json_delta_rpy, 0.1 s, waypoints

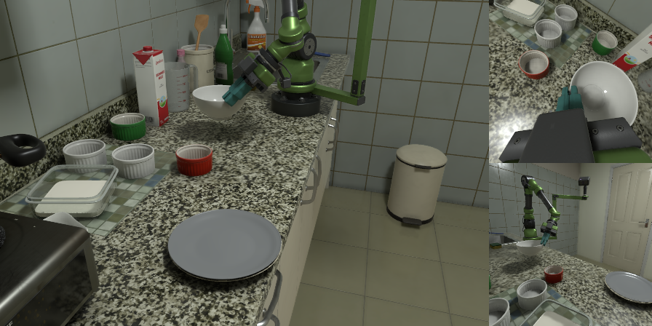R 378 88 139, 58 -42 -70, -29 -91 30, 5. Camera 1073 879 476, -62 -65 -45, -73 69 0

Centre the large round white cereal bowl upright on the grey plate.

{"arm": {"position": {"x": 15.8, "y": 23.8, "z": 2.1}, "rotation": {"roll": -0.3, "pitch": 0.0, "yaw": 5.5}, "grip": 0.00}}
